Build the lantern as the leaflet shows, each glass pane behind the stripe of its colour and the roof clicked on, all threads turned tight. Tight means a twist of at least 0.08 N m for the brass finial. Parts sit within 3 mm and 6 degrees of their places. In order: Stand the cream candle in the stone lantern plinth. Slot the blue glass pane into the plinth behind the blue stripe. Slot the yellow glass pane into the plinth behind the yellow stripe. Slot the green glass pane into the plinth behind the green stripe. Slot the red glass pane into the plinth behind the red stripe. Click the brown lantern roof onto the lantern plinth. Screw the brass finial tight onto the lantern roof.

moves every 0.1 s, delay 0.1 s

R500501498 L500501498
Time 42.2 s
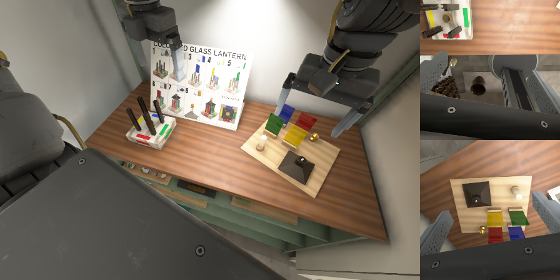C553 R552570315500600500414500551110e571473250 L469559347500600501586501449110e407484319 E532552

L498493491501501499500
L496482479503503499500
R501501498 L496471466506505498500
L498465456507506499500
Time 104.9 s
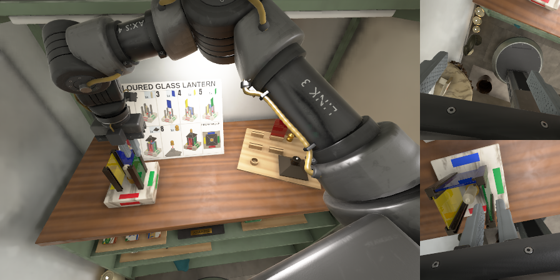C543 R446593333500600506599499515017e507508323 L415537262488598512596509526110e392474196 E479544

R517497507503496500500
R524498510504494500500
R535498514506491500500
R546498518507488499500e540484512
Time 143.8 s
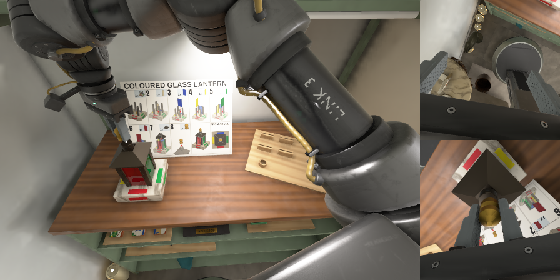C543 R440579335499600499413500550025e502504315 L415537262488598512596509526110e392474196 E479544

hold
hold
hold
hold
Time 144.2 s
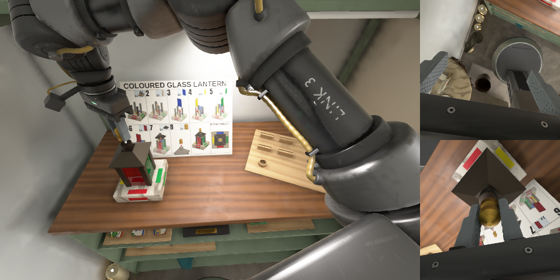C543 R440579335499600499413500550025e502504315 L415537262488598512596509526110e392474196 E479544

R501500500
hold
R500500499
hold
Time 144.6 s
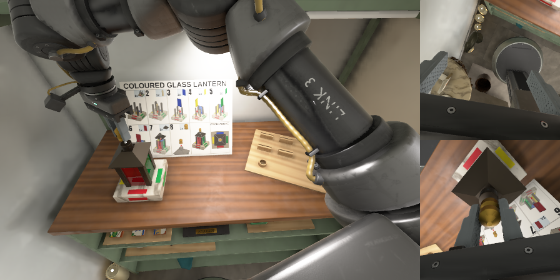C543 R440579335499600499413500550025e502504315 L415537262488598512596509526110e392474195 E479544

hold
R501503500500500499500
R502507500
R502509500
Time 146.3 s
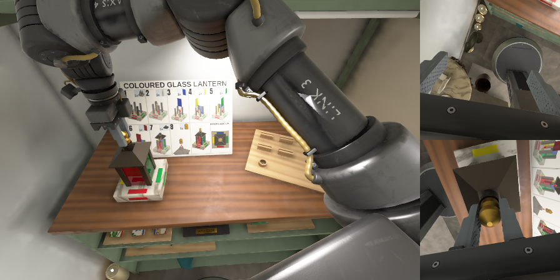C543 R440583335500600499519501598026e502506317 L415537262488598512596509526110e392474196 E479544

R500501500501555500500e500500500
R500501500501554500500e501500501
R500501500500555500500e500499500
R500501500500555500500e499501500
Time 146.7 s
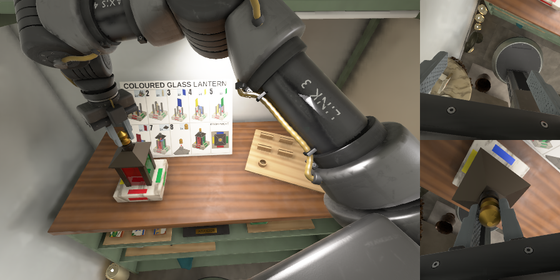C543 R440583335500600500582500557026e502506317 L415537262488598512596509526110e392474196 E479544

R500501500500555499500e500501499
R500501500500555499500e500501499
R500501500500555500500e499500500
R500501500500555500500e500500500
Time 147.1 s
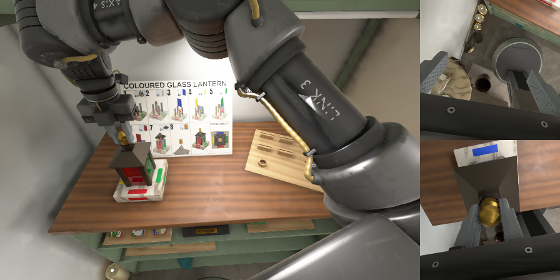C543 R440583335500600500600500493026e502506317 L415537262488598512596509526110e392474196 E479544

R500501500500555500500e499501500
R500501500500554499500e499501499
R500501500500555499500e499501500
R500501500500555500500e499501501
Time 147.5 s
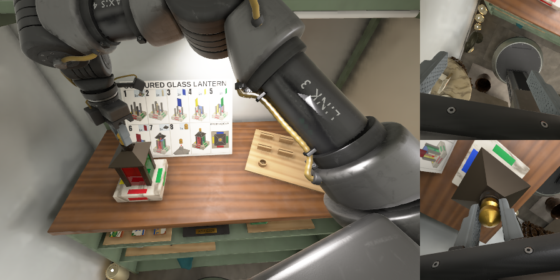C543 R440583335500600500558499419026e501506316 L415537262488598512596509526110e392474196 E479544

R500501500500555500500e500500500
R500501500500555500500e499501500
R500501500500555499500e499501499
R500501500500555500500e499500500
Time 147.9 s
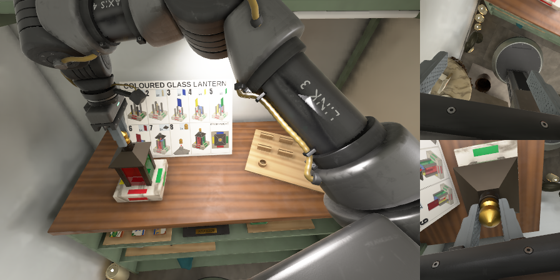C543 R440583335500600500494500400025e501506316 L415537262488598512596509526110e392474196 E479544

R500501500500554500500
R500501500500554500500e500504503
R500501500500554500500
R500501500500552500500e500503502
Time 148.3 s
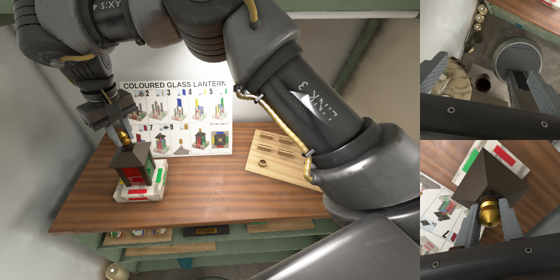C543 R440583335500600500426500432026e501508317 L415537262488598512596509526110e392474195 E479544

R500501500500533500500
R500501500500514500500
hold
hold
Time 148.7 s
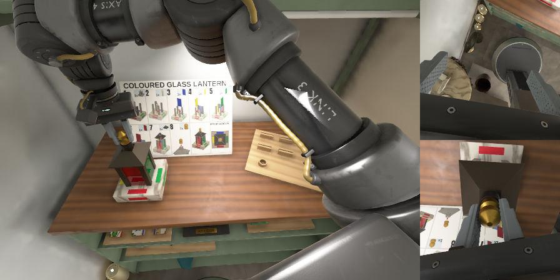C543 R440583335500600500406500466025e501508317 L415536262488598512596509526110e392474196 E479544

R500501500500499500510
hold
hold
hold
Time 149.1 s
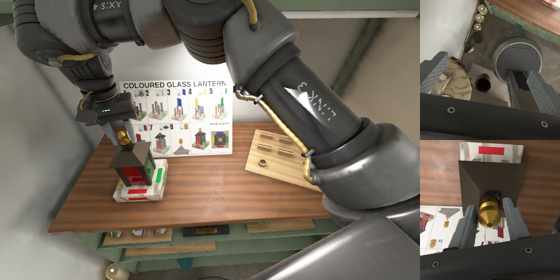C543 R440583335500600500406500466035e501508318 L415536262488598512596509526110e392474195 E479544

R501500500500498500500
R501499500500489500500
R500499500500477500500
R500499500500461500500e501489493
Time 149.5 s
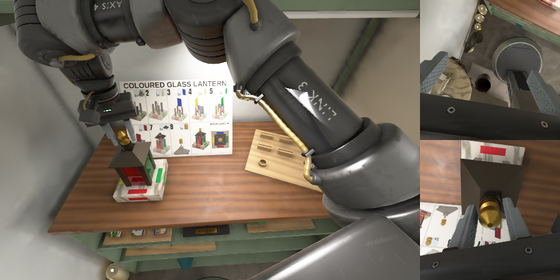C543 R440583335500600500412500452035e501507317 L415536262488598512596509526110e392474195 E479544

R500499499500450500500
R500499499500444500500
R500499499499444500500
R500499500499443500500
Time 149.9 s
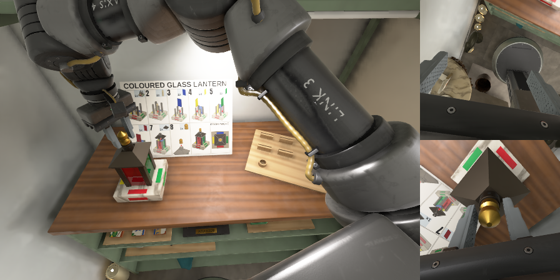C543 R440583335501600500477500403035e502503314 L415537262488598512596509526110e392474196 E479544

R500500500500443500500e502487489
R500500500500443501500
R501499499500444500500e502496497
R501499499500443500500e501501502
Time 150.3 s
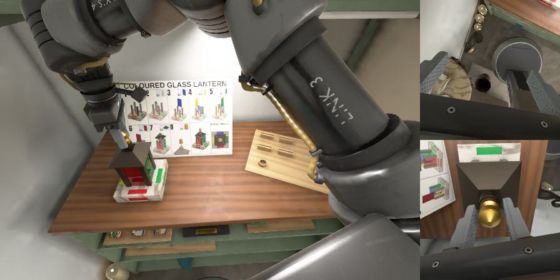C543 R440583334501600500546500411035e502499311 L415537262488598512596509526110e392474196 E479544

R500500500500443500500
R500501501499444500500e501500500
R501500500499443500500e501502502
R501500500500443500500
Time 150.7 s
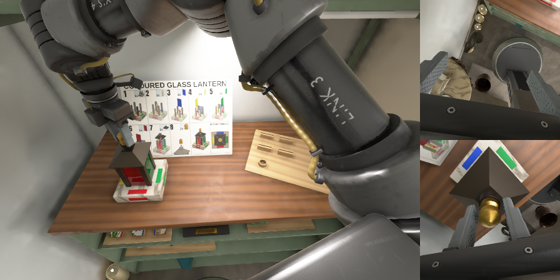C543 R440583334501600499596499472035e502499311 L415537262488598512596509526110e392474196 E479544

R501500500500444501500e501498500
R500500500500443500500e501501502
R500499501500442500500
R500500500500443500500e500500500
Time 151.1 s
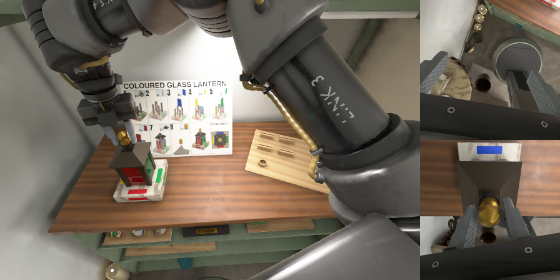C543 R440583334501600500587499549035e502499310 L415537262488598512596509526110e392474196 E479544

R501500500499444500500e501501502
R500500500499443500500e501503503
R500500501500443500500
R500500500500443501500e501500500
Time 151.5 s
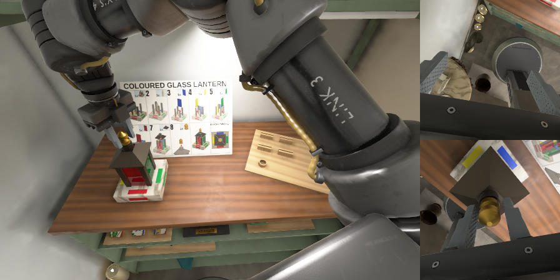C543 R440583335501600500526500597035e502499310 L415537262488598512596509526110e392474195 E479544

R500499500500443500500e501501502
R500499500499443500500
R500500500499447500500e500499499
R501501500500466500500
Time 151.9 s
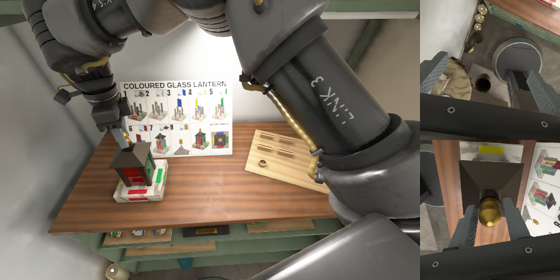C543 R441583335501600500450501586035e502498310 L415537262488598512596509526110e392474196 E479544

R500500500500486500500
hold
hold
hold
R500500500500500500497
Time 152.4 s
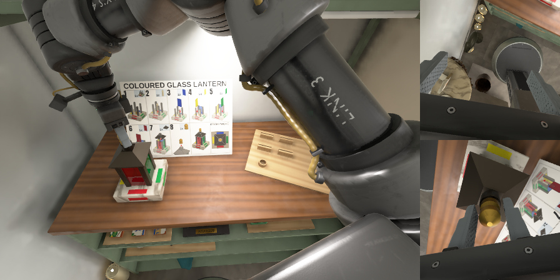C543 R440583335501600500439501579035e502498310 L415537262488598512596509526110e392474196 E479544

R500500500500500500496
hold
R501500500500500500497
hold
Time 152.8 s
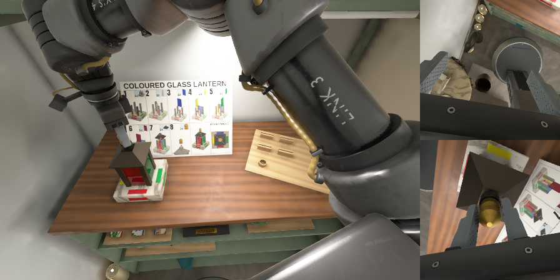C543 R440583335501600500439501579028e502499310 L415537262488598512596509526110e392474196 E479544

R500500500500500500497
hold
R500500500500500500497
hold
hold
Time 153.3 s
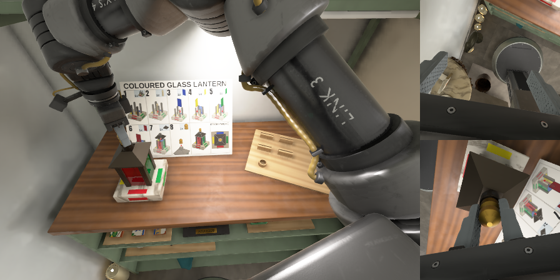C543 R440583335501600500439501579025e502499310 L415537262488598512596509526110e392474196 E479544

R500500500500506500500
R500500500500517500500
R500500500500532500500
R500501500501546500500
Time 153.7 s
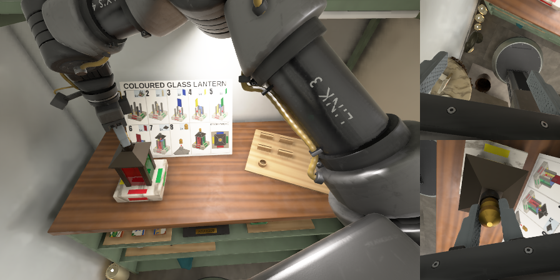C543 R440583335501600499459501591025e502500311 L415537262488598512596509526110e392474196 E479544

R500501500501555500500
R500501500500559500500
R500501500500559500500
R500501500500558500500
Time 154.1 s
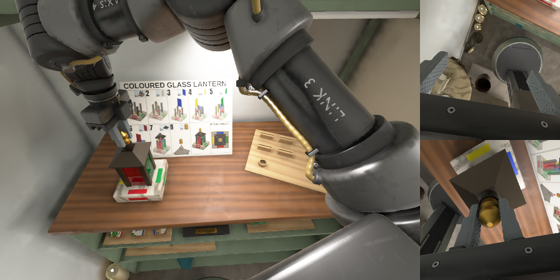C543 R441583335501600500537500593025e502504315 L415537262488598512596509526110e392474196 E479544

R500501500501558500500e500508506
R500501500501558500500e500502502
R500501500500559500500e500500500
R500501500500559500500e500500499
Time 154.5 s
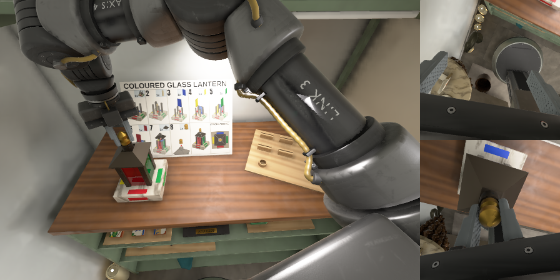C543 R440583335500600500596500527025e501506317 L415537262488598512596509526110e392474196 E479544

R500501500500559500500e500500500
R500501500500559500500e499500500
R500501500500558500500e499500500
R500501500500558499500e499501499
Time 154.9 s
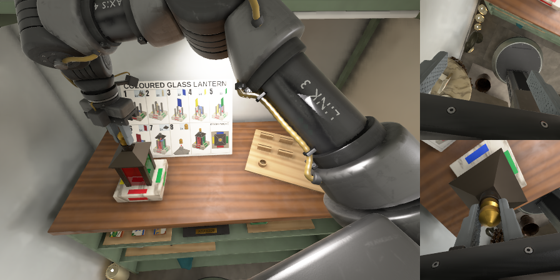C543 R440583335500600500590500456025e501506317 L415537262488598512596509526110e392474196 E479544

R500501500500558499500e499502500
R500501500500559500500e499501500
R500501500500559500500e500499499
R500501500500558500500e499500500
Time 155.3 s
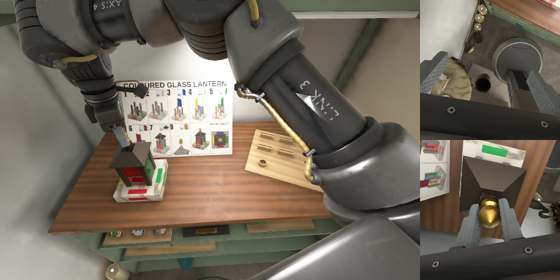C543 R440583335500600500519500402025e501506317 L415536262488598512596509526110e392474196 E479544

R500501500500559499500e499500499
R500501500500559499500e499501500
R500501500500559500500e499502501
R500501500500559500500
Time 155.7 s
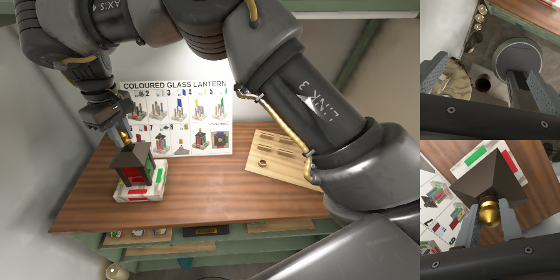C543 R440583335500600500449500414025e501506317 L415537262488598512596509526110e392474196 E479544

R500501500500546500500e499505503
R500501500500525500500
hold
hold
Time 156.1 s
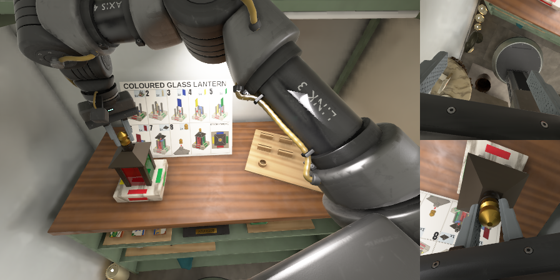C543 R440583335500600500418500443025e501508318 L415537262488598512596509526110e392474196 E479544

hold
R500501500500499500510
hold
hold
R500500500
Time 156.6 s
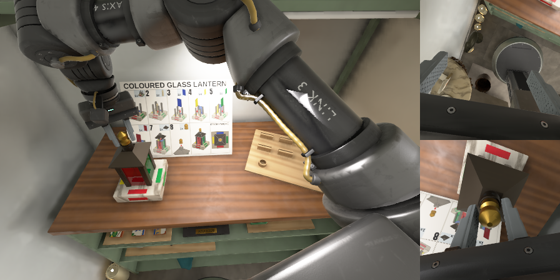C543 R440584335500600500418500443035e501508318 L415537262488598512596509526110e392474196 E479544

R500499500500494500500
R500499499500484500500
R500499499500470500500
R500499500500457500500
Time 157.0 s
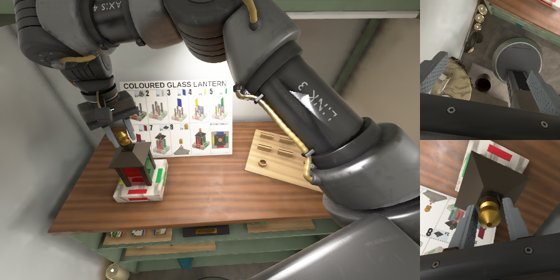C543 R440583335500600500432500426035e501507317 L415537262488598512596509526110e392474196 E479544

R501499500500449500500e502487491
R501499500500447500500
R501499499500447500500
R500500499500446500500
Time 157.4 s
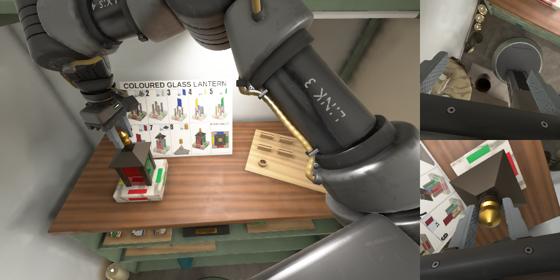C543 R440583335501600500499500400035e502502313 L415537262488598512596509526110e392474196 E479544

R500500500499446500500
R500500500499445500500
R501499500500446501500e502495498
R501500500500446501500e502499502
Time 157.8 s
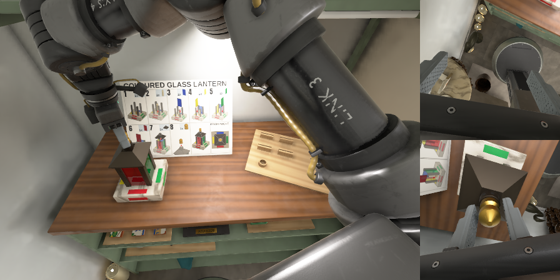C543 R440583334501600500569499427035e502499310 L415537262488598512596509526110e392474196 E479544

R501500500500446500500e501501502
R500500500500446500500e500501501
R500500500500446500500
R500500500500446500500e501500500
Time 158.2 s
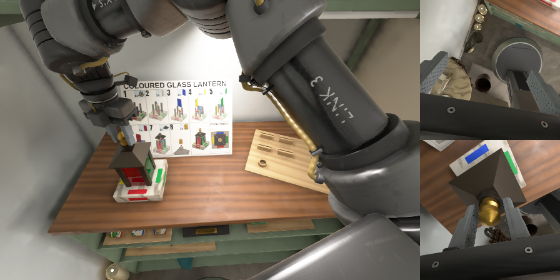C543 R440583334500600500600500495035e502499311 L415537262488598512596509526110e392474195 E479544

R501500500500446500500
R501500500499446500500e501501502
R501499501499446500500e500501501
R500500501500445500500e501501502
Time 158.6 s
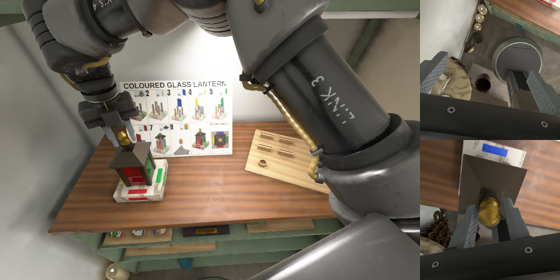C543 R441583335501600499569500573035e502499311 L415537262488598512596509526110e392474196 E479544

R500500501500446501500e500500500
R500500500500445500500e500500500
R500500500500446500500e500500500
R500500500500446500500e500499500
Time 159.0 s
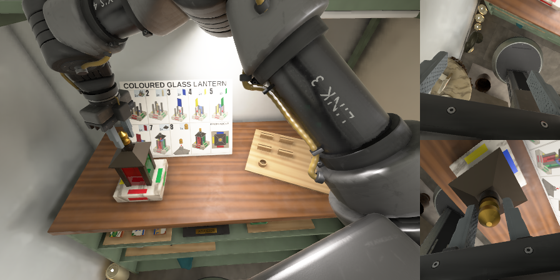C543 R440583335500600500499500600035e502499311 L415537262488598512596509526110e392474196 E479544

R500500500499446500500e500500500
R500500500499446500500e500500500
R500500500500458500500
R500500500500477500500
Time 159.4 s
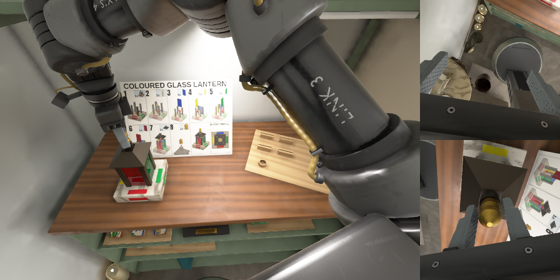C543 R440584335501600500441501581035e502499310 L415537262488598512596509526110e392474196 E479544

hold
hold
hold
R501500500500501500497
R501499500500501500496
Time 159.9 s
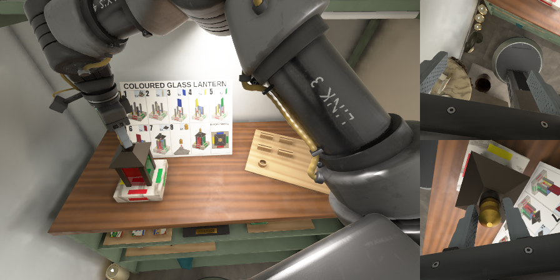C543 R440584335501600500436501577035e502498310 L415537262488598512596509526110e392474196 E479544

R500499500500500500500
R500500500500500500497
hold
R500500500500500500497
